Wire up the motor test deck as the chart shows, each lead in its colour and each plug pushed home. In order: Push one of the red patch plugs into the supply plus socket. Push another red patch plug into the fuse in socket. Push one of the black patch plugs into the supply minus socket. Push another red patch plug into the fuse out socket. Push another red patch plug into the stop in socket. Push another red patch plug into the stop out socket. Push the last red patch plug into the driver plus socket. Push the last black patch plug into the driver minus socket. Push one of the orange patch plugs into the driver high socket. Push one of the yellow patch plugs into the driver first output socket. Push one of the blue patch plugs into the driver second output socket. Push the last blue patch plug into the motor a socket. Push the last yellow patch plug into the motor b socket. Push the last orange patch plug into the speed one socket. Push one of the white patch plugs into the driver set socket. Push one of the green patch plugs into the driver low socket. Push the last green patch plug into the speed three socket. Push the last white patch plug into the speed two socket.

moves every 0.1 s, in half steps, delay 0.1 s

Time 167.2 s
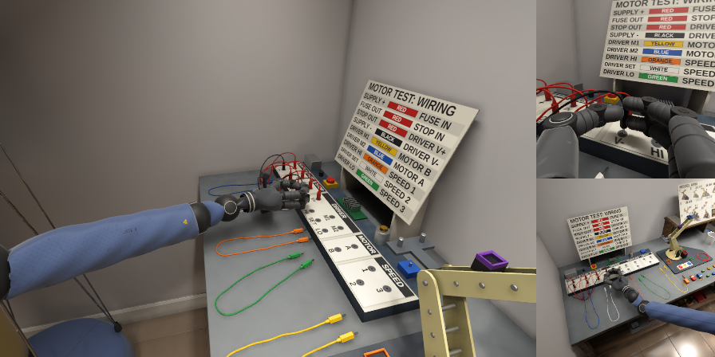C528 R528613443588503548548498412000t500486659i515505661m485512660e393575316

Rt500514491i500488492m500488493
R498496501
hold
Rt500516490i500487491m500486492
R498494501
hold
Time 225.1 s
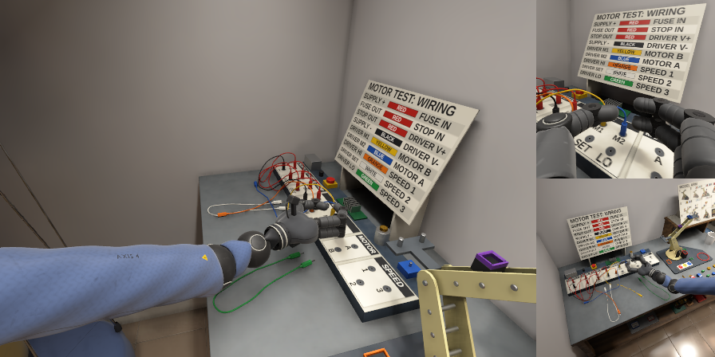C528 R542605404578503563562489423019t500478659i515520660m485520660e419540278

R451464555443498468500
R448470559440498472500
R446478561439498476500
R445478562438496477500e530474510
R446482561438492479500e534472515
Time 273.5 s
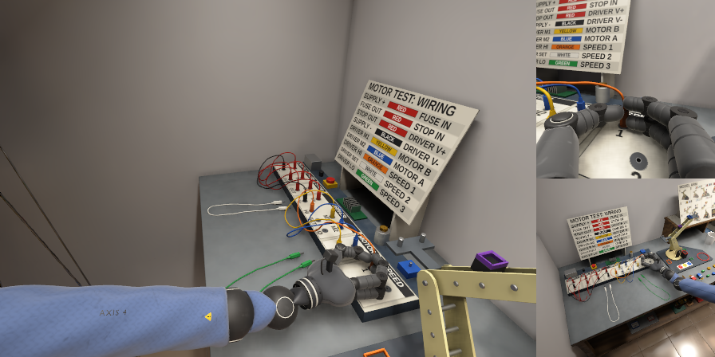C528 R562620369588502548548500412000t500486659i515505662m485511661e401559287

Rt500502497i500504497m500500497
R496496501t500494500i500512499m500507499e507496502
R494492502t500493500i500513498m500508499
R489482498t500492501i500512500m500508500
R480472493t500497500i500505500m500504500
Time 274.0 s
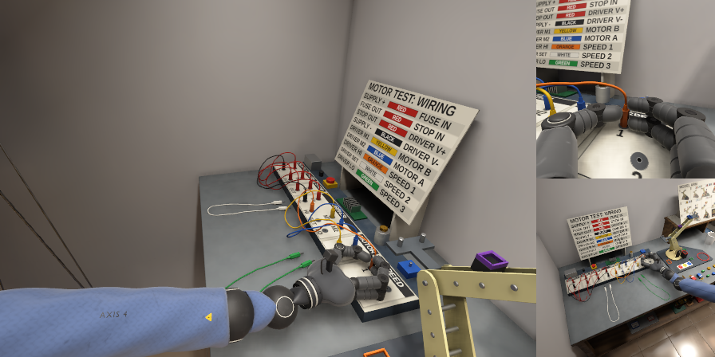C528 R562620370588503548548501412010t500482659i515514660m485516660e401559286

R471462486t500498500i500503501
R466456483
R463454482
R465458486e483480455
R477470492
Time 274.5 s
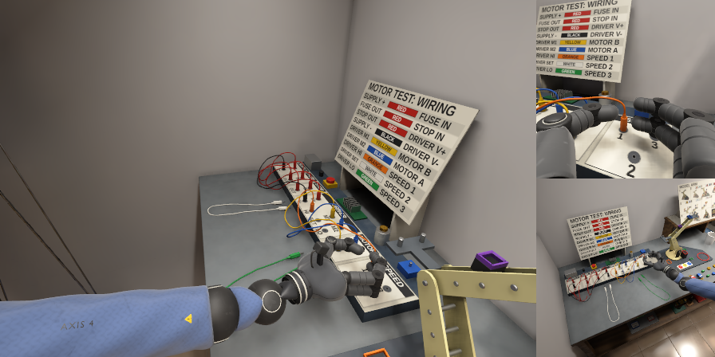C528 R555611366588503548548501412019t500478659i515520660m485520660e395556275

hold
hold
hold
R494474511
R485452527
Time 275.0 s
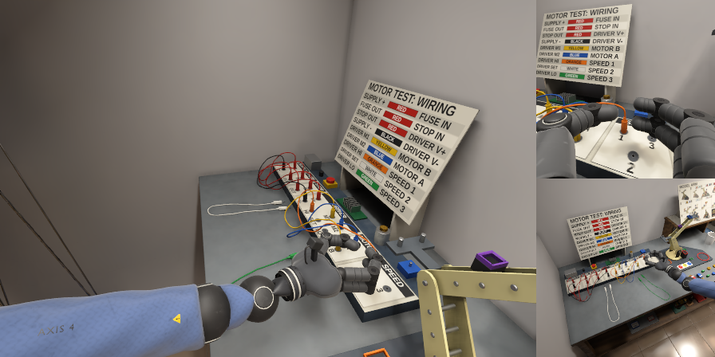C528 R552608365588502548548500412019t500478659i515520660m485520660e394554271

R472444556497500499500
R461454582493498498500e503500503
R464470580473496496500e519484495
R472482562450490492500
R475490552440484489500
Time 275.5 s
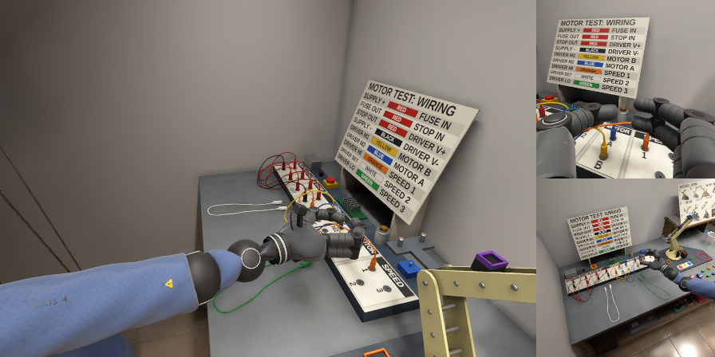C528 R546598379587505549549493413020t500478659i515520660m485520660e395552269

R474494551441480491500t500501500
R473496553443474490500
R473494558442470488500e556444483
R473498558444468489500e556446489
R474500559446466489500e556448495
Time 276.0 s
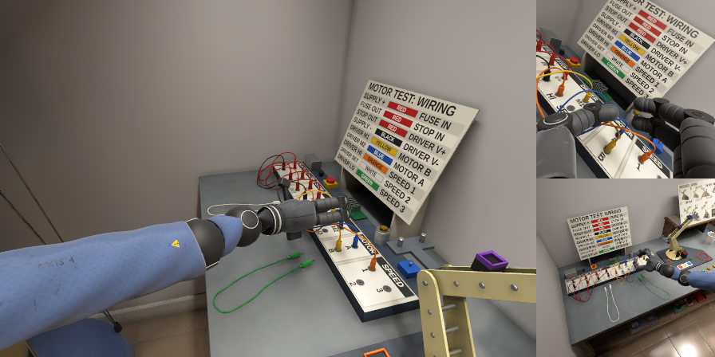C528 R539597393579523557559446440019t500479659i515520660m485520660e406540263

R472502560448462488500
R472504560450460487500
R472504560451458489500
R472506562453456490500
R472508560453454490500
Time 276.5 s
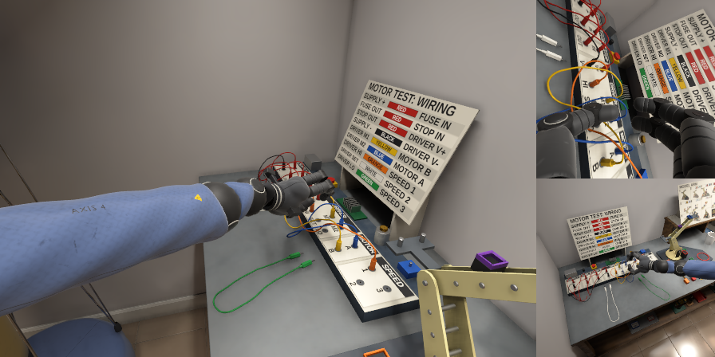C528 R532599407565540564561422486019t500479659i515520660m485520660e419529265

R472510562453454490500
R474510561454454492500e571458550
R474512561455452496500
R474514559454454498500
R473518558453454501500
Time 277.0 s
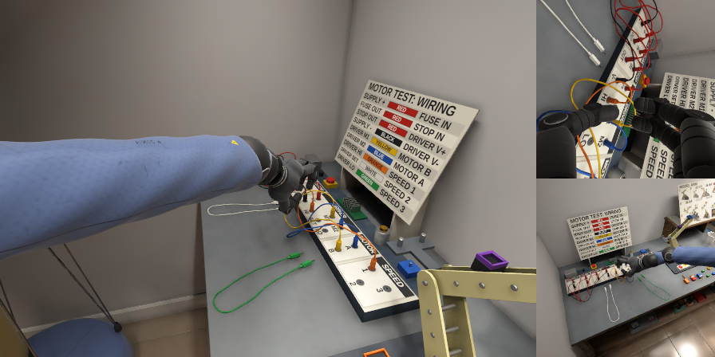C528 R524604424542563565544423546019t500479659i515521660m485520660e435520276

R474518555450456504500
R477520552450458509500
R479522551447460512500
R481522546446464515500e580452673
R483520539444472517500e567454684
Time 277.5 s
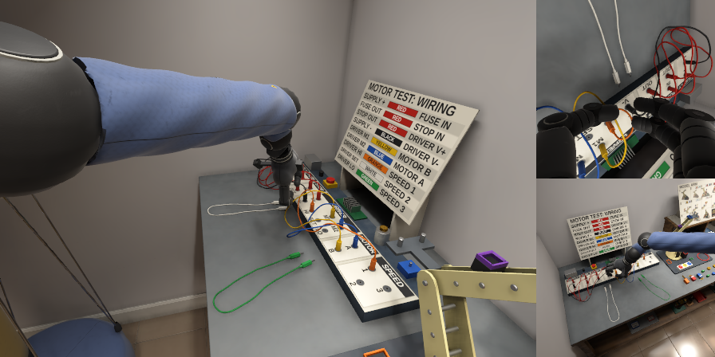C528 R517611437518588545519452586019t500479659i515521660m485520660e453512304

R486520531447480518500e554450689
R486526525461488515500e537456657
R491534521477494507500e519476611
R491530510
R494512507496500501500
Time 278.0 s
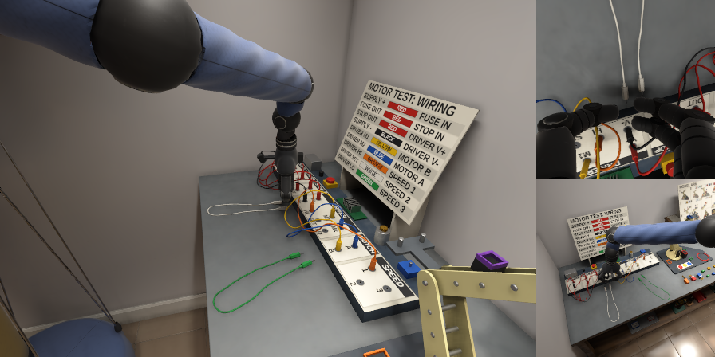C528 R514618443503599514506486599019t500479659i515521660m485520660e464501340

hold
hold
hold
hold
R496480501500498500500
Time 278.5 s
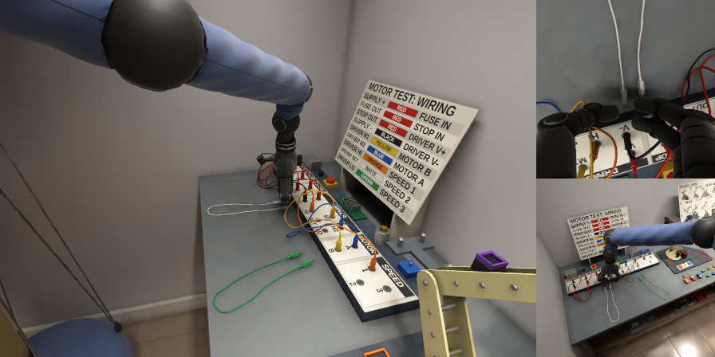C528 R513622444502599511505489599019t500479659i515521660m485520660e464501343

R496468501500494500500
R497472503500484500500
R493492505500476500500
R495512504500480500500
R497524503500488500500
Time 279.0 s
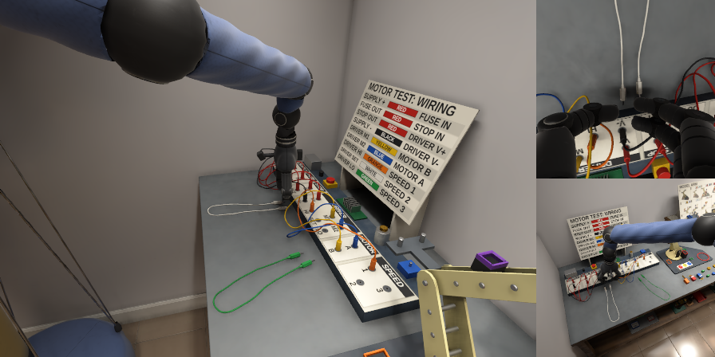C528 R513618445501599511495489599019t500479659i515521660m485520660e465499343

R497520503
hold
hold
hold
R497496499
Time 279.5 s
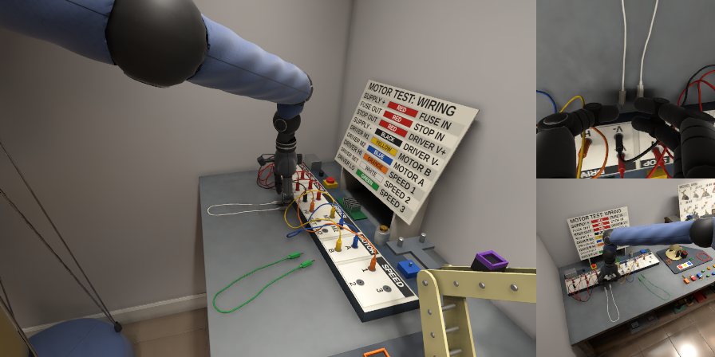C528 R513622445500599511490489599019t500479659i515521660m485520660e464500344

hold
R497496499
hold
hold
hold
R489512500
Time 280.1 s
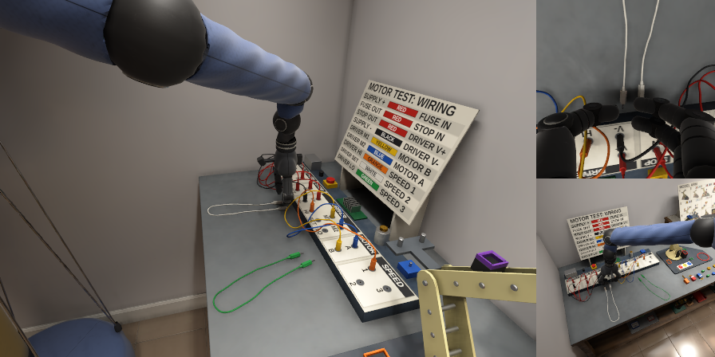C528 R513621445500599511490489599019t500479659i515521660m485520660e464500344

R480526499497498499500
R476538499
R480538499500498500500
R489536498
R496526500
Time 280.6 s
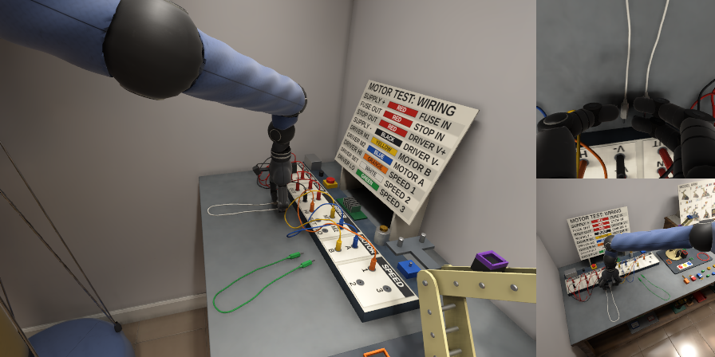C528 R509630444500599511488489599019t500479659i515521660m485520660e463504345

R498522501
R496518501
R496510501
Rt500504500i500497501m500496501
Rt500505500i500496501
